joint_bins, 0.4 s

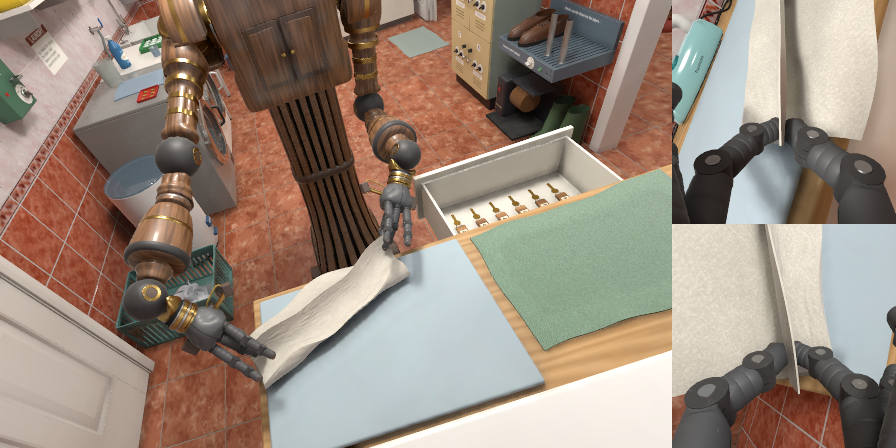R joints 58 13 24 48 -77 -50, 770 -256 256, 26 59 -76, 79 32 52, 0, tips 0 -5 145, 23 78 145, 0 8 148, -23 84 143. L joints -2 -6 103 38 -52 -15, 603 79 246, 73 -53 -43, -62 -25 -75, 0, tips 0 7 146, 23 -77 145, 0 -5 148, -23 -87 141. Torso joints 825. Camera 1169 -10 934, -70 -1 -71, 22 95 -23

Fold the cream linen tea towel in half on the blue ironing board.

77 145 185 189 137 102 0 128 128 128 128 128 128 128 128 128 128 128 128 134 128 110 140 134 116 0 128 128 128 128 128 128 128 128 128 128 128 128 128
